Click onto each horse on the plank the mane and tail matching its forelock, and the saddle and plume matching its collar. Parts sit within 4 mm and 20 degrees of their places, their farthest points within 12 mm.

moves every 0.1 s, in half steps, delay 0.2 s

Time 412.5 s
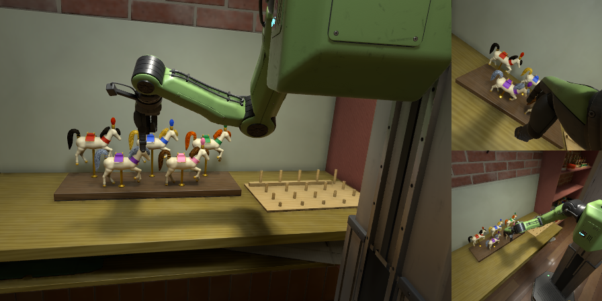C514 R446553465499600509478491597040t515509624i515584626m507544574r490540566e521529456

hold
hold
hold
hold
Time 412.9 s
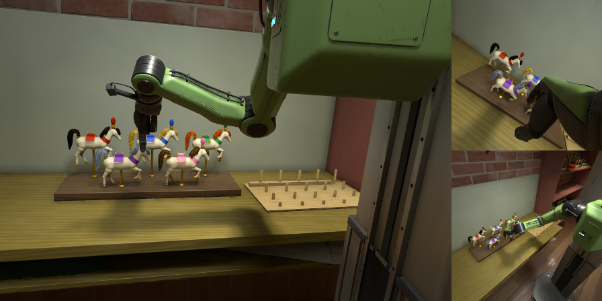C514 R446553465499600509478491597040t515509624i515584626m507544574r490540566e521529456

hold
hold
hold
hold
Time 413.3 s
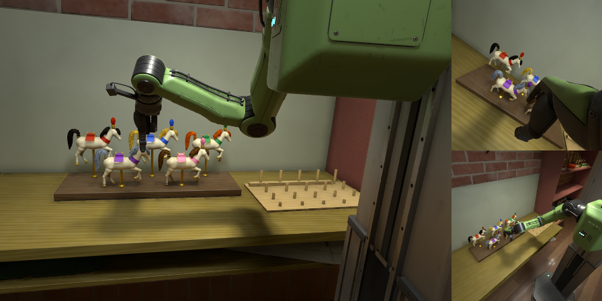C514 R446553465499600509478491597040t515509624i515584626m507544574r490540566e521529456

done
